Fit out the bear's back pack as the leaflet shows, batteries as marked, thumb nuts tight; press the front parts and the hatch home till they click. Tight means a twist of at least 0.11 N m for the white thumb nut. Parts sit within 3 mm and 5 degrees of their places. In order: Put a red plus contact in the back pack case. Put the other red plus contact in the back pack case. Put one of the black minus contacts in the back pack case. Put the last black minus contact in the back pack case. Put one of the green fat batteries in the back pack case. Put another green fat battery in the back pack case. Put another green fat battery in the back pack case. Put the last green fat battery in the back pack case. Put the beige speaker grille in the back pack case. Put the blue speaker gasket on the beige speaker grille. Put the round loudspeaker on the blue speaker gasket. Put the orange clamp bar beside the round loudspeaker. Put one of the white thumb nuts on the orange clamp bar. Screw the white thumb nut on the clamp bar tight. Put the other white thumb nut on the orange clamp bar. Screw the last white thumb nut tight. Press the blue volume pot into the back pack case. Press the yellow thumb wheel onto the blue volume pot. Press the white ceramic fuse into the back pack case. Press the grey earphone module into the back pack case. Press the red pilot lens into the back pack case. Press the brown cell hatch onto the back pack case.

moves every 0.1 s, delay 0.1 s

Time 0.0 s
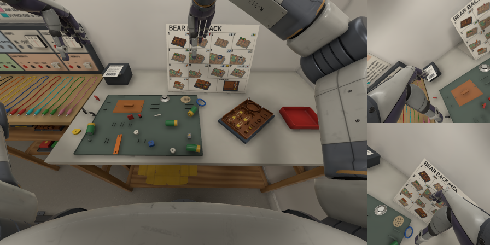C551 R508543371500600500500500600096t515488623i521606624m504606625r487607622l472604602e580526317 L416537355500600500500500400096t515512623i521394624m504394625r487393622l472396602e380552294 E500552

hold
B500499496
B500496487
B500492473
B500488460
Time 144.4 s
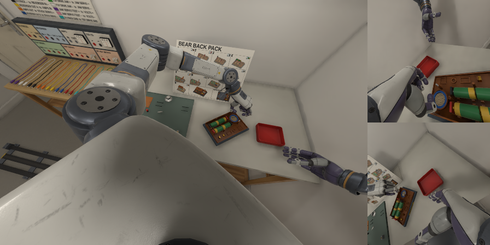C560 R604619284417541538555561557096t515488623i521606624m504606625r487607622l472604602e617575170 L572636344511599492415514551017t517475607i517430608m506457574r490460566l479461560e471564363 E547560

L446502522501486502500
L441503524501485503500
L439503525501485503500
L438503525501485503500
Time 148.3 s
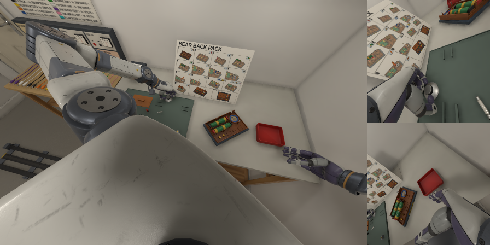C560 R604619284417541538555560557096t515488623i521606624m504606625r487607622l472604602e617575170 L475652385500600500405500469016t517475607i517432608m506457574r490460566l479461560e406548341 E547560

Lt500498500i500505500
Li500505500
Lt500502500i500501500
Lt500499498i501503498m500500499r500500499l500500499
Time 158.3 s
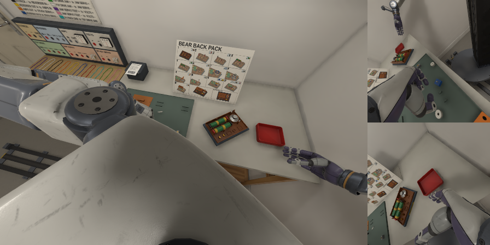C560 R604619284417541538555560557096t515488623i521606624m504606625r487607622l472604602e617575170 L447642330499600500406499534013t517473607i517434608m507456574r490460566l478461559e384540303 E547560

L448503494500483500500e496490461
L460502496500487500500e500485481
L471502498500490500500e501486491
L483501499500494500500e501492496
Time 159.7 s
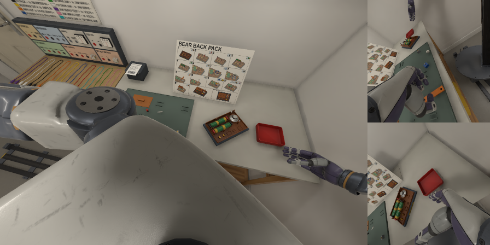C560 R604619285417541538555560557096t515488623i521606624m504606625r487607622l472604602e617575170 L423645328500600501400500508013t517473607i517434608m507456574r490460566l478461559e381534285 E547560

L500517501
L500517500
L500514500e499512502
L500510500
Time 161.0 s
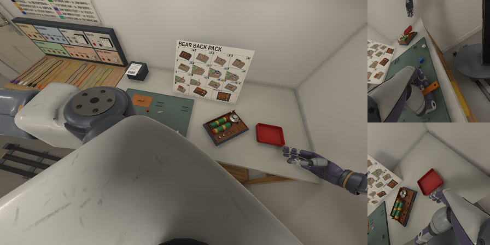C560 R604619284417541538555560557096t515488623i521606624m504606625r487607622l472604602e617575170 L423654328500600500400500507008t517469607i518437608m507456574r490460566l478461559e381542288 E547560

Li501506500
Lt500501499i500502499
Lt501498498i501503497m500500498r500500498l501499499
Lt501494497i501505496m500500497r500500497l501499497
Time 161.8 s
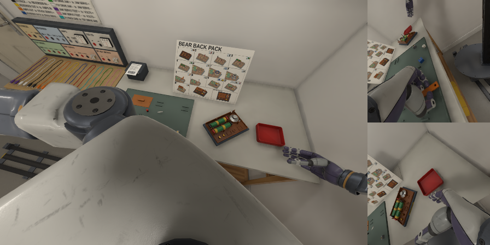C560 R604619284417541538555560557096t515488623i521606624m504606625r487607622l472604602e617575170 L423654328500600500400500507004t518468606i518441608m507456571r490460563l479460556e381542288 E547560

Lm500500497r500500497l500500498
Lm500500497r500499497l500499498
L501497500500501500500
L503491500500503500500m500500497r500499498l500499498
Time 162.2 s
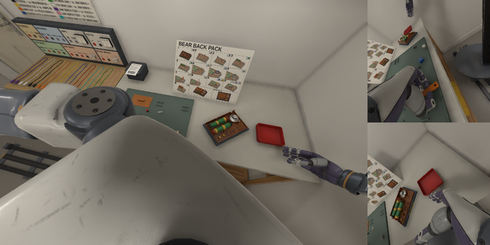C560 R604619284417541538555560557096t515488623i521606624m504606625r487607622l472604602e617575170 L423654328500600500400500507004t518467606i518441608m507456567r490460559l478460553e381542288 E547560

L512487501500507500500
L526487503500512500500
L542489506500519500500m500499498r500499499l500499499e507495537
L554492508500526500500
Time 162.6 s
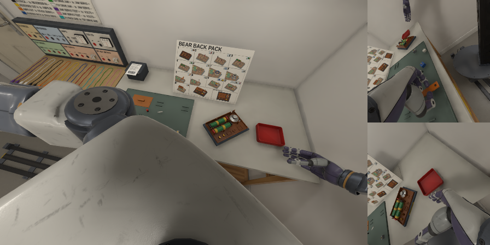C560 R604619285417541538555560557096t515488623i521606624m504606625r487607622l472604602e618575170 L429650329500600500401500517004t518467607i518441608m507456564r490459557l478459552e382538293 E547560

L562494509500531500500
L565496508500533500500e527511569
L566495507500534500500e533519566
L567494508500534500500
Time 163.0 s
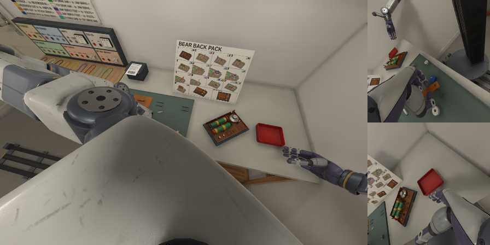C560 R604619284417541538555561557096t515488623i521606624m504606625r487607622l472604602e617575170 L452647331500600500416500555005t518467607i518441608m507455562r490458556l478458551e389539317 E547560

L567494508500534499500
L566495508500533500500
L566495508500533500500
L567495509500533500500
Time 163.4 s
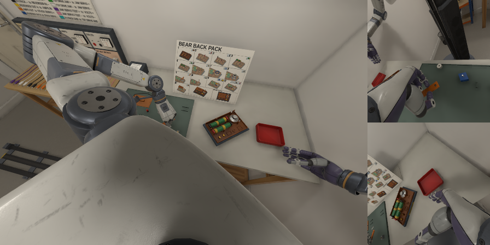C560 R604619284417541538555560557096t515488623i521606624m504606625r487607622l472604602e617575170 L480645335500600500452500588005t518467607i518441608m507455562r490458556l478458551e408548343 E547560

L568495508500534500500
L567495508500534500500e587512534
L568494508500534500500
L567494508500533500500
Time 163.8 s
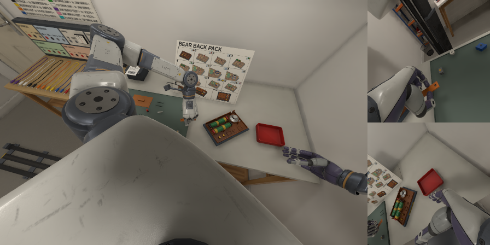C560 R604619284417541538555560557096t515488623i521606624m504606625r487607622l472604602e618575170 L507643338500600500498500600005t518468607i518441608m507455562r490458556l478458551e440556361 E547560

L566495507500533500500
L567495507501534499500
L566495507501534500500
L567495507501534500500
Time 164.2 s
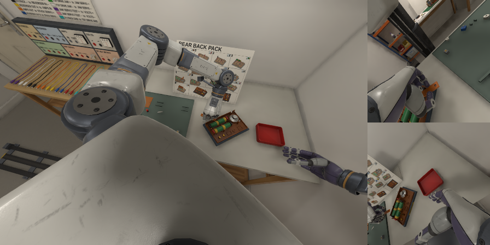C560 R604619284417541538555561557096t515488623i521606624m504606625r487607622l472604602e617575170 L534641342500600500544500590005t518468607i518441608m507455562r490458556l478458551e476559364 E547560

L564495507501532500500
L558496507501529500500
L548498506501524500500
L536501505501517499500
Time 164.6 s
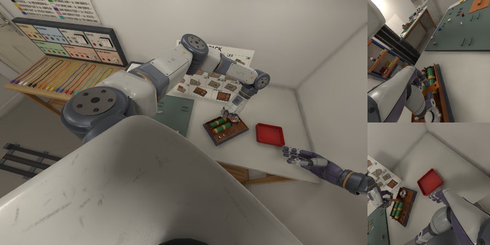C560 R604619284417541538555561557096t515488623i521606624m504606625r487607622l472604602e617575170 L560639345500600499579501561005t518468607i518441608m507455562r490458556l478458551e509561352 E547560

L522503504501511499500
L510506503501506500500
L503506501501503500500
hold
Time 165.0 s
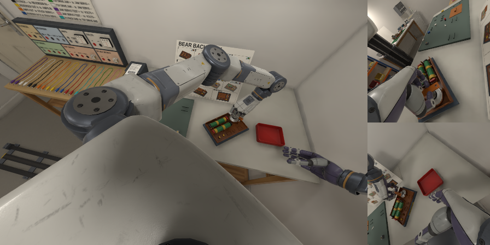C560 R604619285417541538555560557096t515488623i521606624m504606625r487607622l472604602e617575170 L571640346500600500589500546005t518468607i518441608m507455562r490458556l478458551e522563342 E547560

hold
hold
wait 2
L500501501501501500500
L500502501504501501500
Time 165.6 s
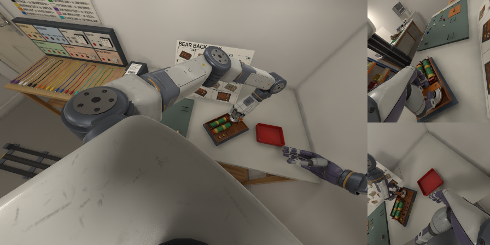C560 R604619284417541538555560557096t515488623i521606624m504606625r487607622l472604602e617575170 L571641346500600500589500545005t518468607i518441608m507455562r490458556l478458551e522563341 E547560

L500504501505501501500
L500505500
L500506500
L500506500
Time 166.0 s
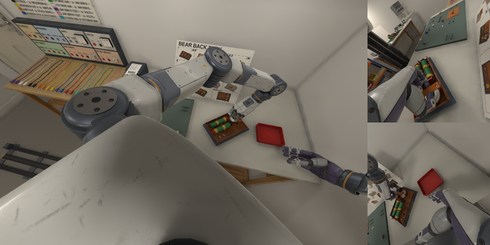C560 R604619285417541538555560557096t515488623i521606624m504606625r487607622l472604602e617575170 L571642347499600505590499544005t518468607i518441608m507455562r490458556l478458551e523564341 E547560

L500506500
L500506500
L500506500
L500504500
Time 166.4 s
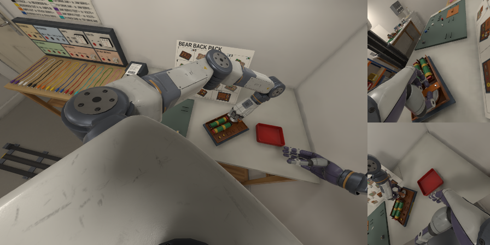C560 R604619284417541538555560557096t515488623i521606624m504606625r487607622l472604602e617575170 L571644347499600505590499544005t518468607i518441608m507455562r490458556l478458551e524565339 E547560

L500502500
hold
hold
Lt500496498i501506498
Lt500499500i500501500
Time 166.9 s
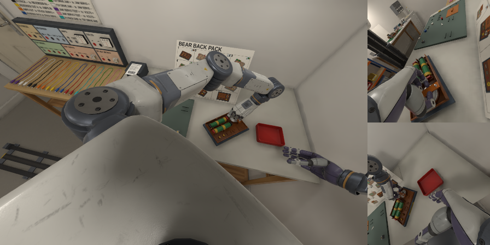C560 R604619285417541538555560557096t515488623i521606624m504606625r487607622l472604602e617575170 L571645347499600505590499544005t518468607i518441608m507455562r490458556l478458551e524566339 E547560

Lt500502500i500498500
Lt500504500i500496499
Li500497500
Lt500501500i499497500m500500501r500500501l500500501
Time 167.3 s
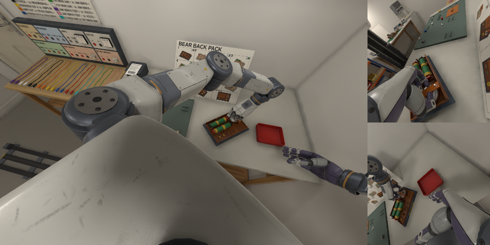C560 R604619284417541538555560557096t515488623i521606624m504606625r487607622l472604602e617575170 L571645347499600505590499544008t518469607i518439608m507455562r490458556l478458551e524566339 E547560

Lt500499500m500501505r500501502l501502503
Li500499500m500501506r500502506l501503504
L500499500m500500506r500500504l500501504
L500496500m499500506r500500503l500500503
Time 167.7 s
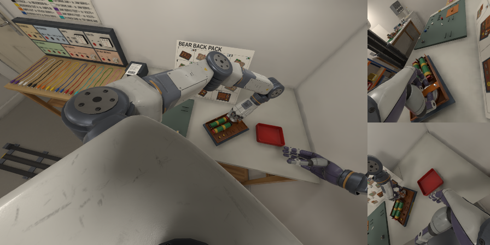C560 R604619284417541538555560557096t515488623i521606624m504606625r487607622l472604602e617575170 L571645347499600505590499544009t518470607i518436608m507456567r490459559l478460554e524566339 E547560

L500491501m499500505r500500502l500500503
L500485500
L500482500m500500502r500500502
L500481500r500500502l501500501
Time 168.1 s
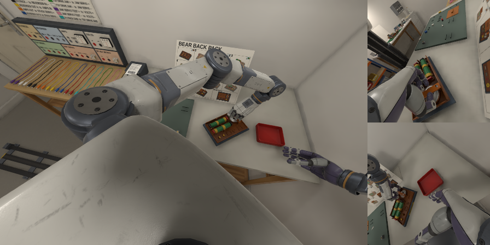C560 R604619284417541538555560557096t515488623i521606624m504606625r487607622l472604602e617575170 L571642347499600505590499544009t518470607i518436608m506456573r490459563l478460558e523564340 E547560

L500485500r500500502l501500501
L500491500
Ll500500501
hold
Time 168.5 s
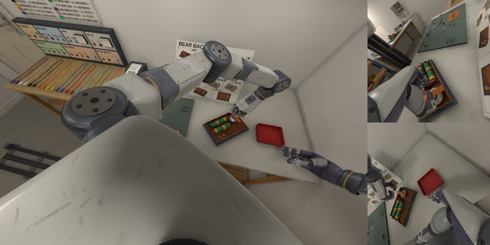C560 R604619284417541538555560557096t515488623i521606624m504606625r487607622l472604602e617575170 L571636347499600505590498544009t518470607i518436608m506456574r490459565l479460559e522560343 E547560

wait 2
Lt500504506i499494508m500500507
Lt500517515i500480516m499496524
Lt501531517i503467515m498472544
Lt498534509i504469506m500448540
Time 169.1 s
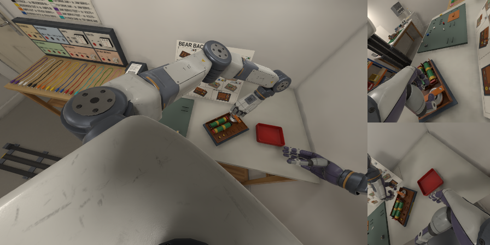C560 R604619284417541538555560557096t515488623i521606624m504606625r487607622l472604602e617575170 L571636347499600505590499544020t518476615i517427619m506457585r490459566l479460560e522560343 E547560

Lt498524501i506482500m501449523
Lt497512498i504492498m502465505
Lm501484500
hold
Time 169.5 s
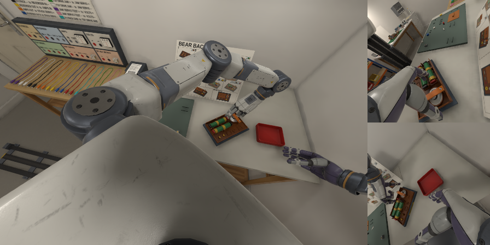C560 R604619284417541538555560557096t515488623i521606624m504606625r487607622l472604602e617575170 L571636347499600505590499544096t516511623i523395625m506400626r490459566l479460560e522560343 E547560

L499499500500499500500t500492501i500512501m500510500
L495496500500498500500t500488501i500517501m500512500
L488494500500496500500t500485501i500514501m500512500
L476495499499494500500t500488500i500513500m500512500e474491522
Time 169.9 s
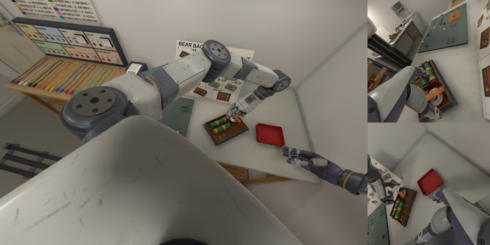C560 R604619284417541538555560557096t515488623i521606624m504606625r487607622l472604602e617575170 L570635347499600505589499545085t515504624i524406625m506403625r490459566l479460560e521560344 E547560

L463498498499491500500t500488500i500513500m500512500e461491529
L451500497499487500500t500487500i500512500m500512500e451491532
L443501497499484500500t500488500i500512500m500512500
L438502497499483500500t500490500i500511500m500512500
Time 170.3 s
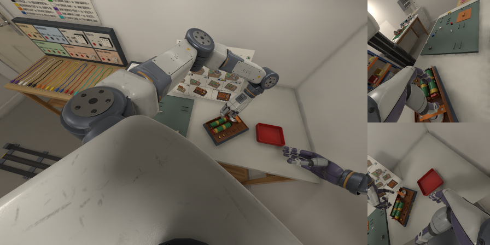C560 R604619284417541538555560557096t515488623i521606624m504606625r487607622l472604602e617575170 L556634346498600505583499556053t515488624i524422625m506418625r490459566l479460560e506556354 E547560

L436503496499482500500t500491500i500505500m500511500
L436503496499482500500t500492500i500503500m500505500
L436503496499482500500t500497500m500503500
L435503496499482499500t500501500
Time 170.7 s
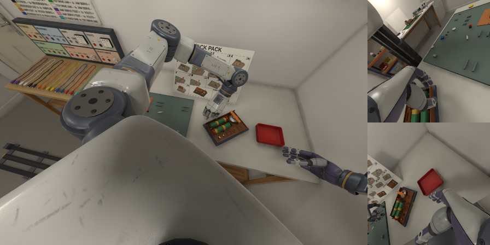C560 R604620284417541538555560557096t515488623i521606624m504606625r487607622l472604602e617575170 L531636344498600504567499574030t515476625i524432625m506432625r490459566l479460560e479555364 E547560

L435503496499482499500t500496499i500503499m500504499l500500499
L436503496499482500500t500498500i500501500m500501500l500501500
L436503496498482500500t500494499i500502500m500502499l500500499
L437503496499483500500t500500501i500499500m500499500
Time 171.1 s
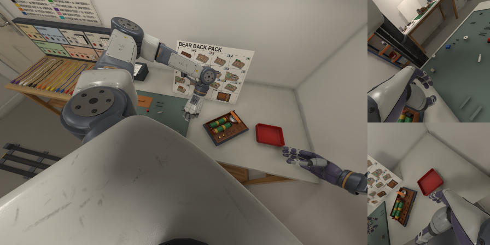C560 R604620284417541538555560557096t515488623i521606624m504606625r487607622l472604602e617575170 L504637342498600503546498589024t515473624i524434625m506434625r490459566l478461559e448553363 E547560

L436503496499483500500t500501500i500499500l501500501
L436503496499483500500
L435503496499482500500l500500501
L436503496500482499500e442490453
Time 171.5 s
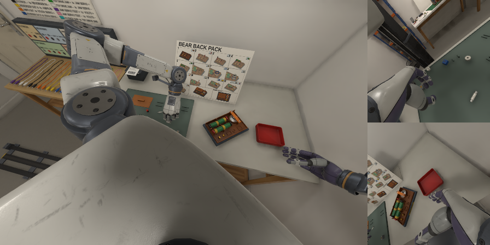C560 R604620284417541538555560557096t515488623i521606624m504606625r487607622l472604602e617575170 L478638341499600501523500597025t515473624i524433625m506434625r490459566l479461560e419551352 E547560

L439503496500483499500e449491452
L444502496500485500500e458493454
L453501497500487500500e469494460
L465501498500490500500e480495471
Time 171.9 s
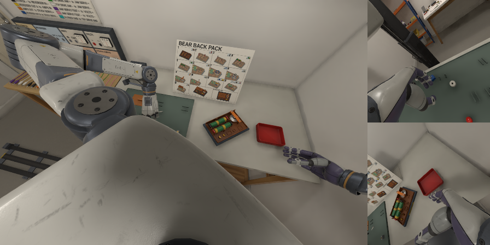C560 R604619284417541538556560557096t515488623i521606624m504606625r487607622l472604602e618574170 L453638339500600500498500600025t515473624i524433625m506433625r490459566l478461560e398546332 E547560

L475502499500493500500e488497480
L485502499500496501500
L491501500500498501500
L496499500
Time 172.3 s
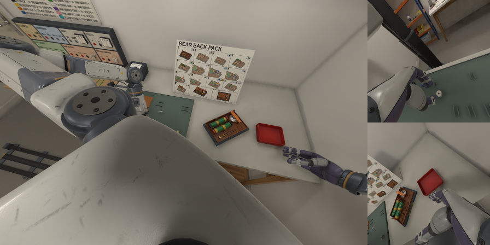C560 R604619284417541538555561557096t515488623i521606624m504606625r487607622l472604602e618574170 L441639338500600500487500599025t515473624i524433625m506433625r490459566l478461560e392544322 E547560

hold
hold
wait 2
L500504500
L500507501
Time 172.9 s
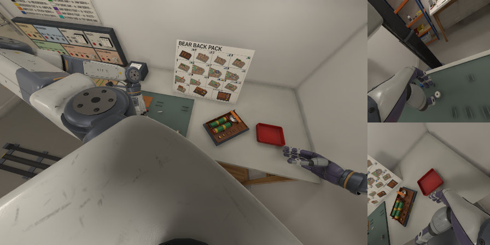C560 R604619284417541538555560557096t515488623i521606624m504606625r487607622l472604602e617574170 L440639338500600500487500599025t515473624i524433625m506433625r490459566l478461560e391544322 E547560

L500511501
L500514502
L500517501
L500517501
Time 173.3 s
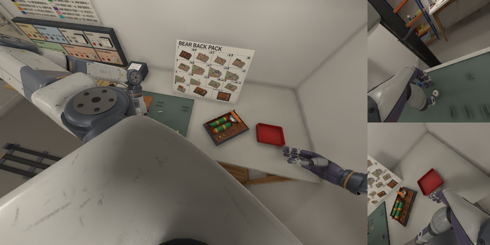C560 R604619284417541538555560557096t515488623i521606624m504606625r487607622l472604602e617574170 L440643339500600500487500599025t515473624i524433625m506433625r490459566l478461560e393544325 E547560

L500514500
L500510500
L500507500
L500504500
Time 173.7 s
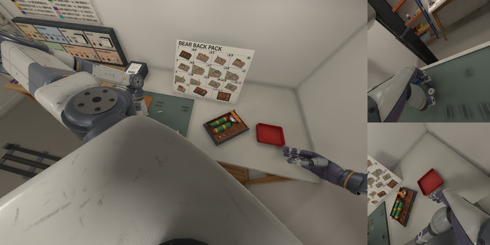C560 R604619284417541538555561557096t515488623i521606624m504606625r487607622l472604602e617574170 L440649339500600500487500599025t515473624i524433625m506433625r490459566l478461560e395545328 E547560

L500502500
hold
hold
Lm500499501
hold
L500500500t500499501
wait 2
L500501500
hold
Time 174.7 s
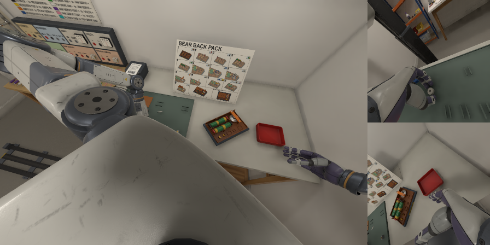C560 R604619285417541538555560557096t515488623i521606624m504606625r487607622l472604602e617574170 L440650339500600501487499599025t515473625i524433625m506433626r490459566l478461560e396545329 E547560

Lt500492499i500504500m500506499
hold
Li500505500m500505500
Lt500493499i500505500m500504500
Li500505500m500504500
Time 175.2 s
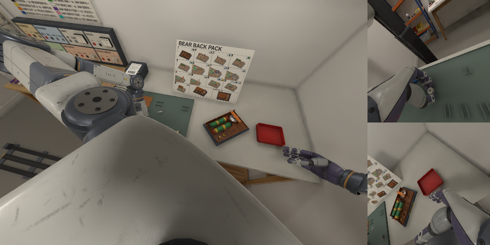C560 R604619284417541538555560557096t515488623i521606624m504606625r487607622l472604602e617574170 L440650339500600501487499599016t515470625i524438625m506439625r490459566l478461560e396545329 E547560

Lt500493499i500505500m500505500
Lt500498499i500505500m500499500
Lt500495498i500501499m500501499
Lt500490497i499502498m500503498r500500499l501500498
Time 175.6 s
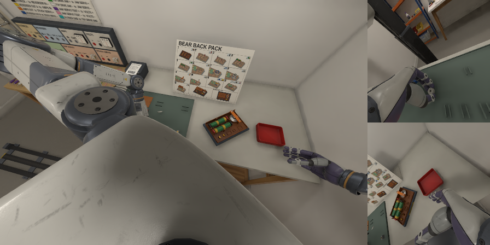C560 R604619285417541538555560557096t515488623i521606624m504606625r487607622l472604602e617574170 L440650339500600501487499599012t515469625i524443626m506441625r490459566l478461560e396545329 E547560

Lt501485496i499504498m500506498r500500497
Lt501484496i499506499m500506498l501500497
Lt501486496r500500497
Li498506498r500500497l500500497
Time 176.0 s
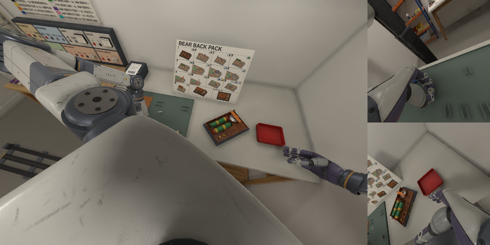C560 R604619284417541538555560557096t515488623i521606624m504606625r487607622l472604602e617574170 L440650339500600501487499599009t515466624i524442626m506442625r490459563l479461557e396545329 E547560

hold
Lt502486496m499506497r500500497l500500498
L500500500l500499498
L500493500r499499497l500499498
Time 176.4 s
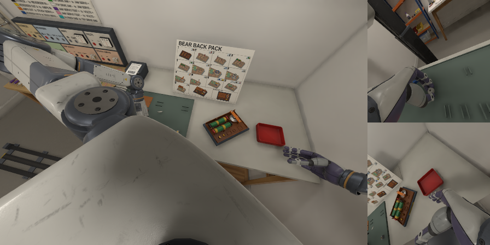C560 R604619284417541538555560557096t515488623i521606624m504606625r487607622l472604602e617574170 L440650339500600500487500599009t515466625i523442625m506442625r491460559l479461554e396545329 E547560

L503486500499499500500
L515482499499497500500t501487496i499507497l500499498
L530482499500494499500r500499499e500504502
L547487499500492500500e510507513
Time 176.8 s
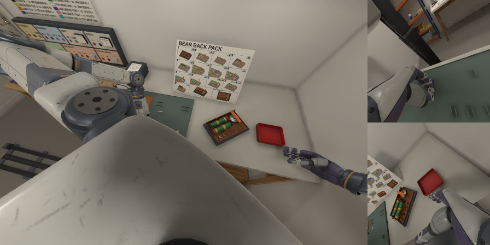C560 R604619285417541538555560557096t515488623i521606624m504606625r487607622l472604602e618574170 L444644339500600500484500599009t515466625i523442625m506442625r490459557l478459552e395544328 E547560

L559492500500490500500
L565496499500489500500r500499499l500499499
L567496500500488500500
L568496499500487499500
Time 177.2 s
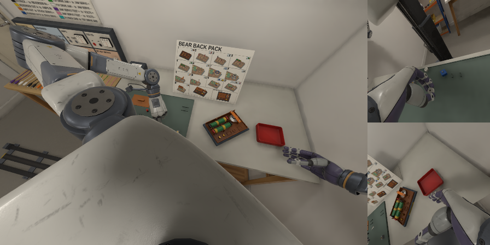C560 R604619284417541538555561557096t515488623i521606624m504606625r487607622l472604602e617575170 L468641338499600500470500595009t515466625i524442625m506442625r490458556l478458551e401548336 E547560

L567496499500487499500
L567497498500488499500
L568497499500488499500
L569497499500488499500e548502528
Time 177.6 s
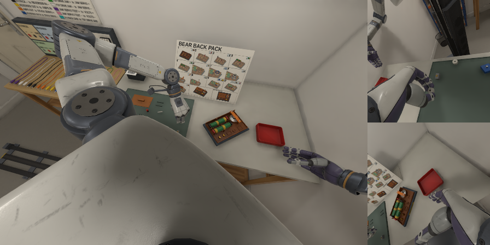C560 R604619285417541538555560557096t515488623i521606624m504606625r487607622l472604602e618575170 L496640338499600500454500589009t515466625i524442625m506442625r490457556l478458550e417550350 E547560

L569496500501487499500e552500525
L568496500501487499500
L568496499500487499500
L568496499500488499500
